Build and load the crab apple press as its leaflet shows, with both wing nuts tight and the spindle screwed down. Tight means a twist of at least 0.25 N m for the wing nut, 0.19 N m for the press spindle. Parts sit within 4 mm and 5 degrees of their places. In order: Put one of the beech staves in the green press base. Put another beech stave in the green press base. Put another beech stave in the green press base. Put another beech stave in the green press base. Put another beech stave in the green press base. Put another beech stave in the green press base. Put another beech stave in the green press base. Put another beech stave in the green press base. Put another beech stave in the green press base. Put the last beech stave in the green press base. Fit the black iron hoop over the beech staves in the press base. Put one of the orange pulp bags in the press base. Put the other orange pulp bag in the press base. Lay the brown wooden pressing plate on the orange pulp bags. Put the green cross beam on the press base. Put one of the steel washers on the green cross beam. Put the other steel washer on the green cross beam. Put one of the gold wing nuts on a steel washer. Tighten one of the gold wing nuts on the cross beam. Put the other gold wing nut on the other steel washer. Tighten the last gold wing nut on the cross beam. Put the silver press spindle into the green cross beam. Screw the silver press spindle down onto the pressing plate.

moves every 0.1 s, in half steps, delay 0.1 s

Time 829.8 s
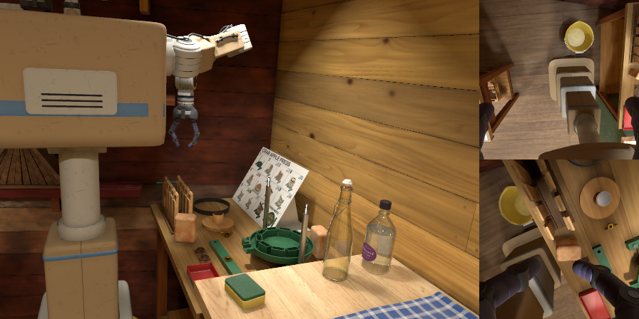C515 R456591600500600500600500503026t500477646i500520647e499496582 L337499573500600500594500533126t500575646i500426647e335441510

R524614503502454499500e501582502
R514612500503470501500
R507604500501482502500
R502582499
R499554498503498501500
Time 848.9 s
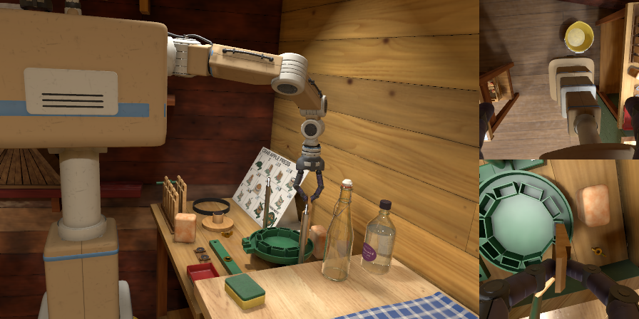C515 R565612547503600499600497505004t500491645i500511646e535511512 L337499573500600500594500533126t500575646i500426647e334441510

hold
hold
R498498497
R498500497
R499502498
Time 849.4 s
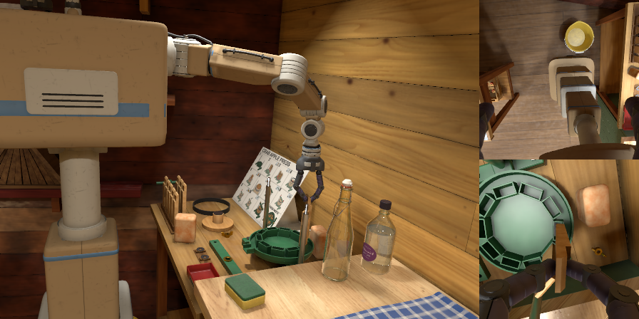C515 R565613548503600499600497505004t500491645i500511646e535511513 L337499573500600500594500533126t500575646i500426647e334441510

R499502498
R498504497
R498506497
R499508498
R501508497
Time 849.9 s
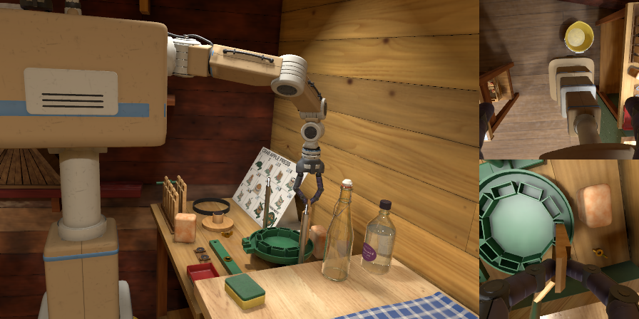C515 R565615548503600499600497505004t500491645i500511646e535512514 L337499573500600500594500533126t500575646i500426647e334441510

R501510497
R501514497501500502500
R501498497500500500500
hold
hold
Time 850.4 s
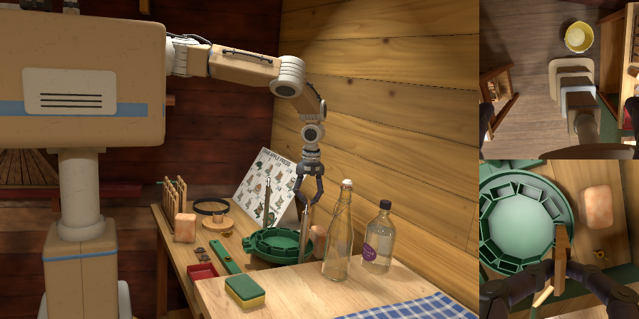C515 R565615548503600499600497505003t500490645i500510645e535513514 L337499573500600500594500533126t500575646i500426647e335442511

hold
hold
hold
R496490498
R498488497
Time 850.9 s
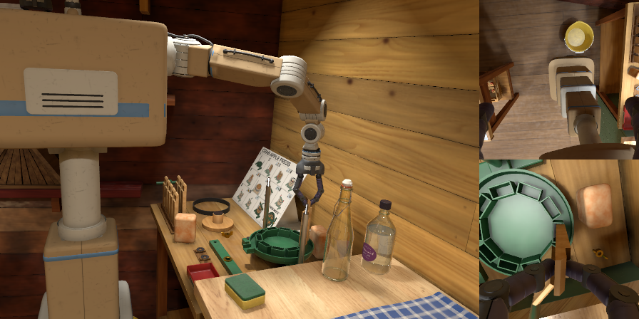C515 R565615548503600499600497505003t500490645i500510645e535512514 L336499573500600500594500533126t500575646i500426647e334441510

R498490497
hold
hold
hold
hold
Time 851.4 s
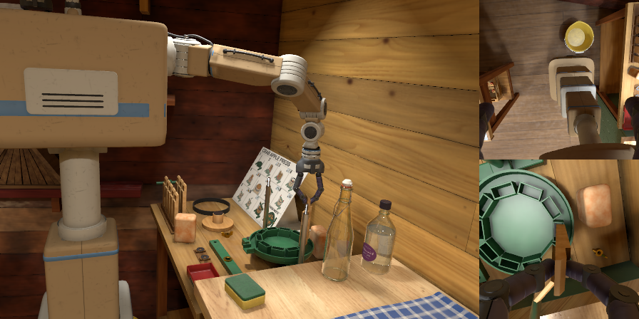C515 R565614548503600499600497505003t500490645i500510645e535512513 L337499573500600500594500533126t500575646i500426647e334441510

R498498497
R498502497
R498506497
R498508497
R498506497
R498508497
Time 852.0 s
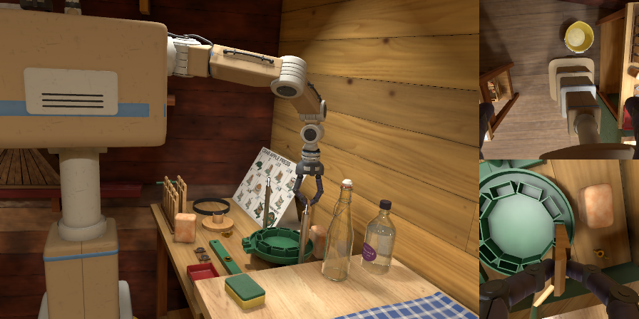C515 R565616548503600499600497505003t500490645i500510645e535513514 L337499573500600500594500533126t500575646i500426647e334441510

R501512497499500503500
R501498497500500500500i500474487
R499498498
Ri500473485
hold
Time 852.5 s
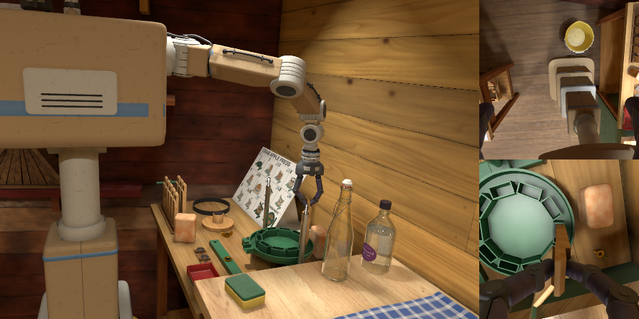C515 R565616548503600499600497505003t500490645i500510645e535513514 L337499573500600500594500533126t500575646i500426647e335442511

hold
hold
R496494498
R498490497
R498490497
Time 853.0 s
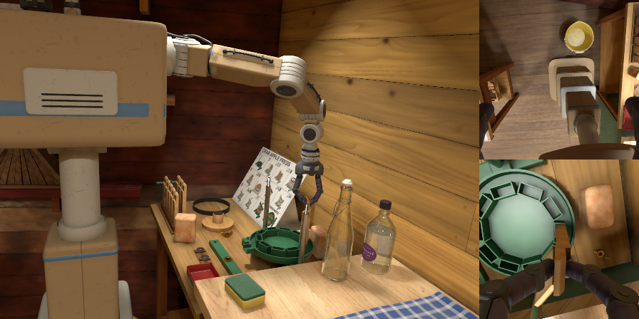C515 R565615548503600499600497505004t500490645i500510645e535513514 L337499573500600500594500533126t500575646i500426647e335442510

hold
R497494495
hold
hold
hold
hold
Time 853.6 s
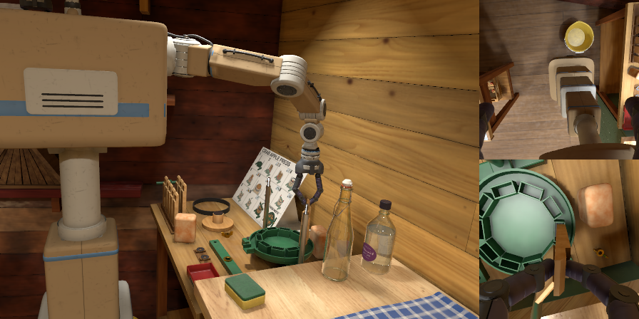C515 R565615548503600499600497505004t500490645i500510645e535512513 L337499573500600500594500533126t500575646i500426647e334441510

R496496498500504500500
R494498499500506500500
R494502499500506500500
R496504498
R499506498
